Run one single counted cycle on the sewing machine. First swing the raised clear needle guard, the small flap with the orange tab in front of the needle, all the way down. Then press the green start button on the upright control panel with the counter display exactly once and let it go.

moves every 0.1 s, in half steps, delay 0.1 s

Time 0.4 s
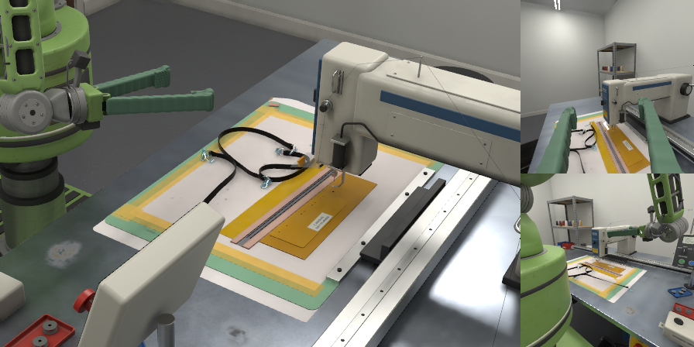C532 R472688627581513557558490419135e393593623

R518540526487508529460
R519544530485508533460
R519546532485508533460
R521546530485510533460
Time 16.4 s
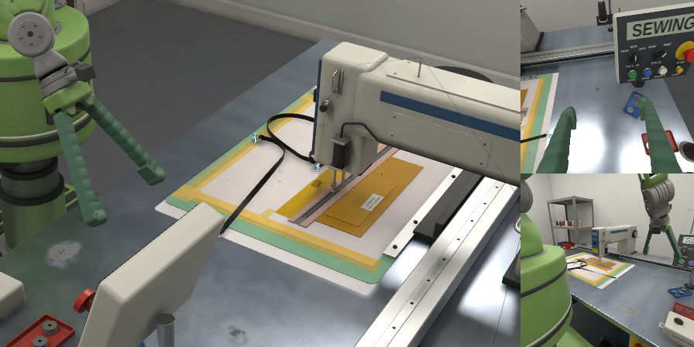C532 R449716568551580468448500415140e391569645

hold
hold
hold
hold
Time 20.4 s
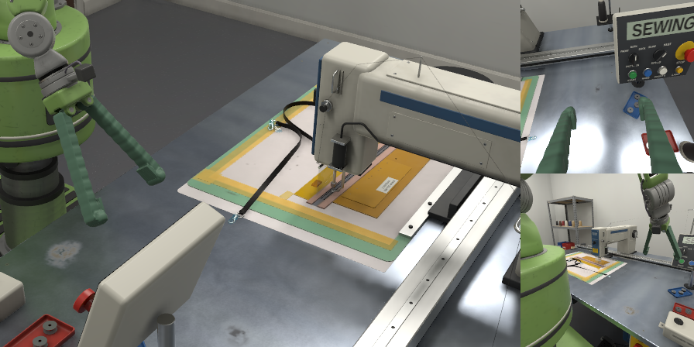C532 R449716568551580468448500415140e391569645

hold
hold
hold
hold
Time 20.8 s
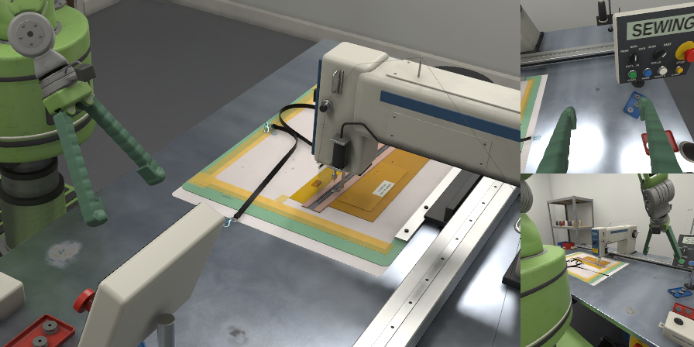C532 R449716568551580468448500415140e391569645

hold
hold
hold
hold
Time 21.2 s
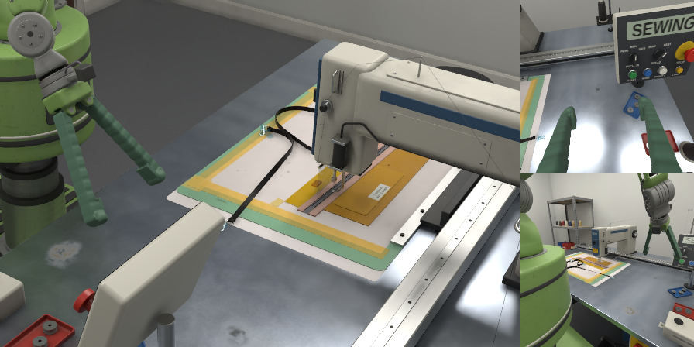C532 R449716568551580468448500415140e391569645

hold
hold
hold
hold
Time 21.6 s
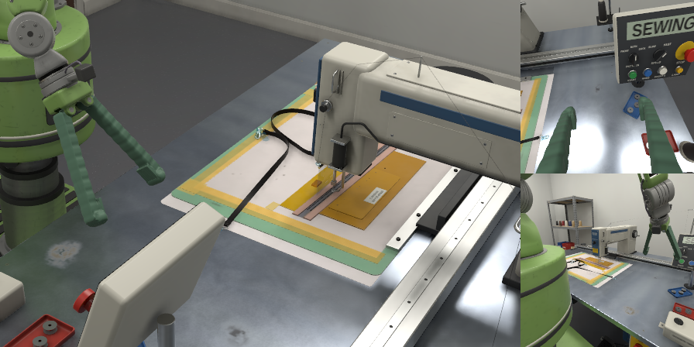C532 R449716568551580468448500415140e391569645

hold
hold
hold
hold
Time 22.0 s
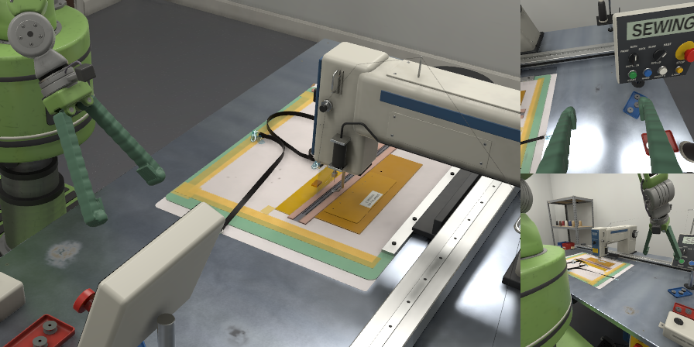C532 R449716568551580468448500415140e391569645

hold
hold
hold
hold
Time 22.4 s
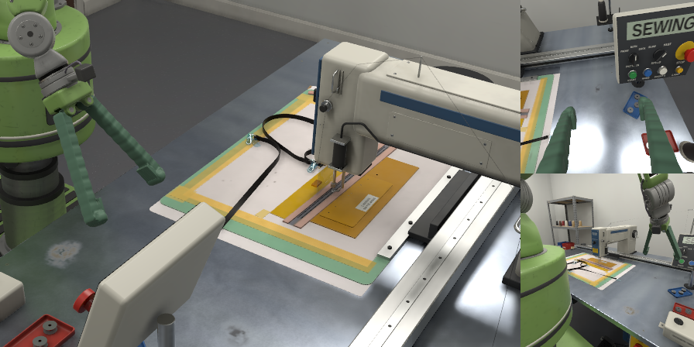C532 R449716568551580468448500415140e391569645

hold
hold
hold
hold
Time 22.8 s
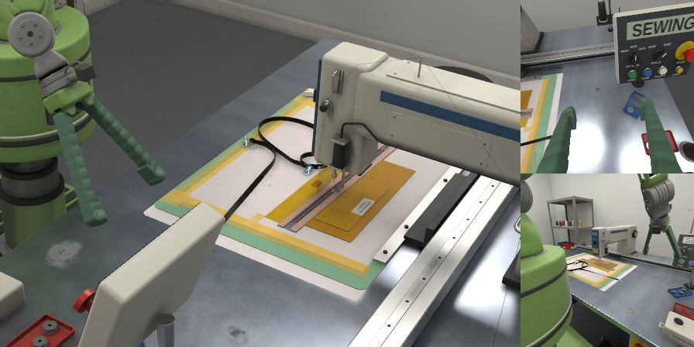C532 R449716568551580468448500415140e391569645

hold
hold
hold
hold
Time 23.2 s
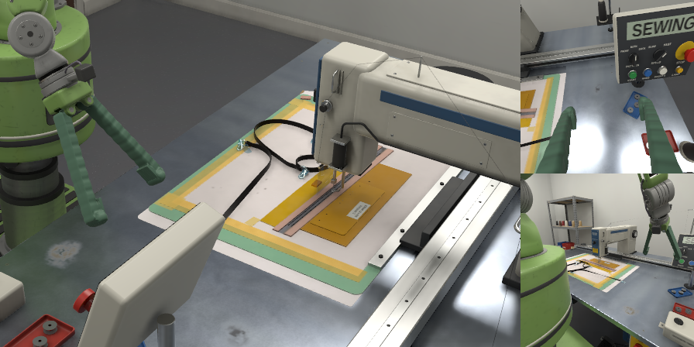C532 R449716568551580468448500415140e391569645

hold
hold
hold
hold
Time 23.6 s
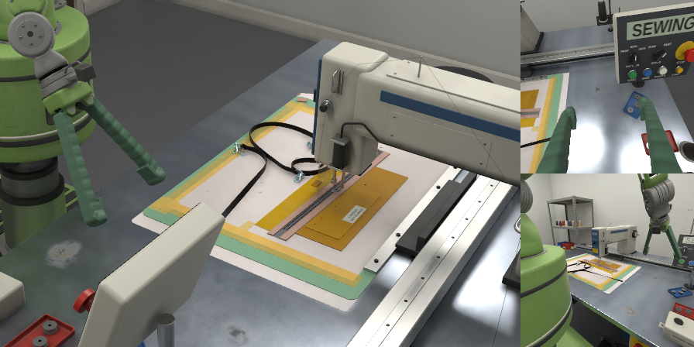C532 R449716568551580468448500415140e391569645

hold
hold
hold
hold
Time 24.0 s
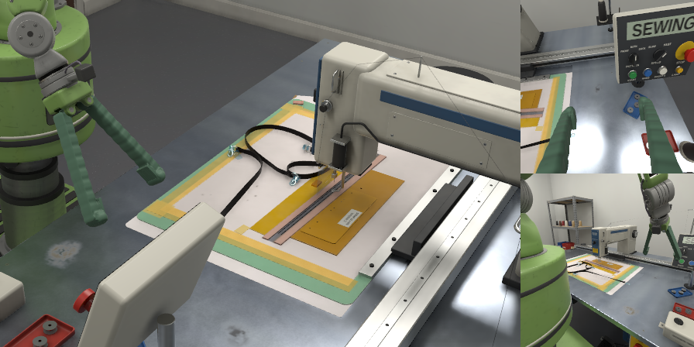C532 R449716568551580468448500415140e391569645

hold
hold
hold
hold
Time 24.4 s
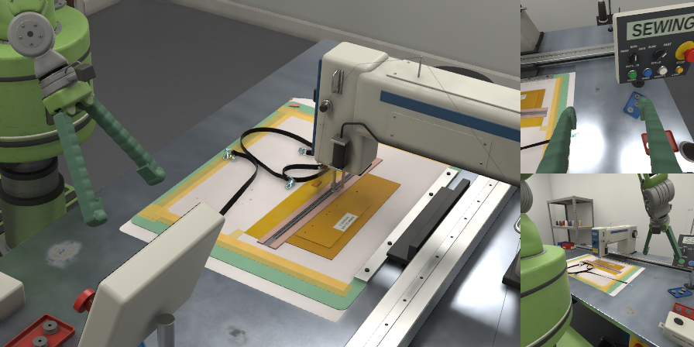C532 R449716568551580468448500415140e391569645

hold
hold
hold
hold
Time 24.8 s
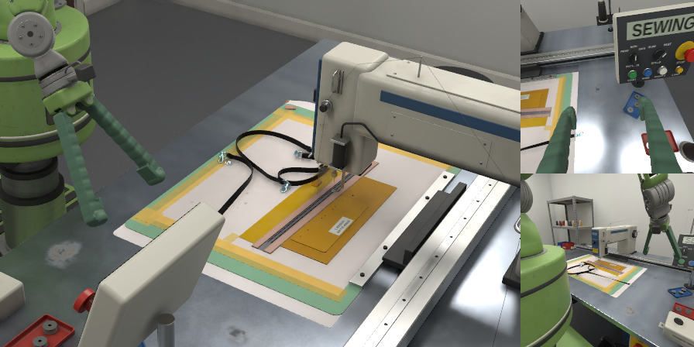C532 R449716568551580468448500415140e391569645

hold
hold
hold
hold
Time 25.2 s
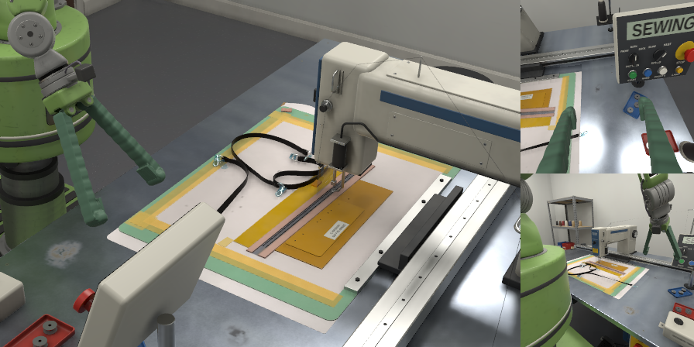C532 R449716568551580468448500415140e391569645

hold
hold
hold
hold
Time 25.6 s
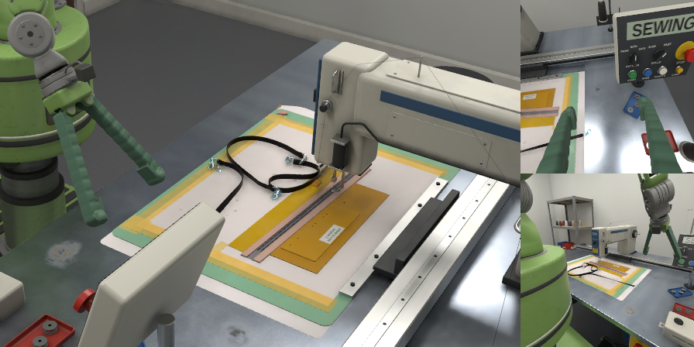C532 R449716568551580468448500415140e391569645

hold
hold
hold
hold
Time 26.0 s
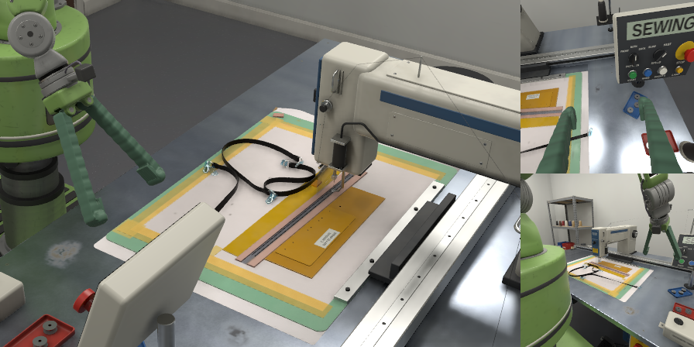C532 R449716568551580468448500415140e391569645

hold
hold
hold
hold
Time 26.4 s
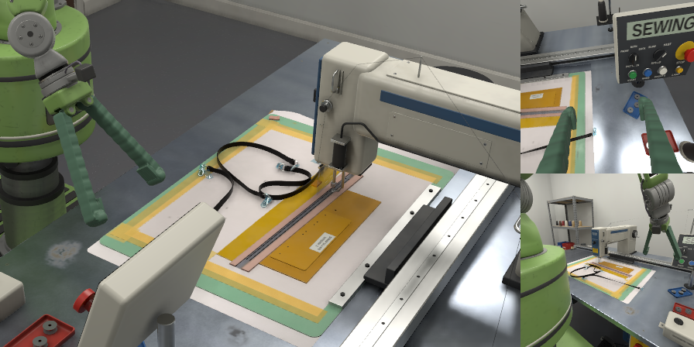C532 R449716568551580468448500415140e391569645

hold
hold
hold
hold
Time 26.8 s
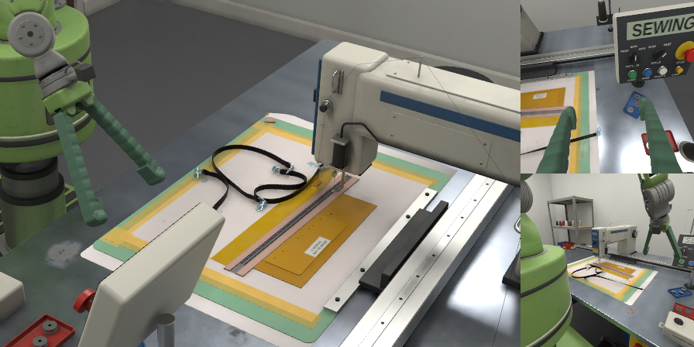C532 R449716568551580468448500415140e391569645

hold
hold
hold
hold
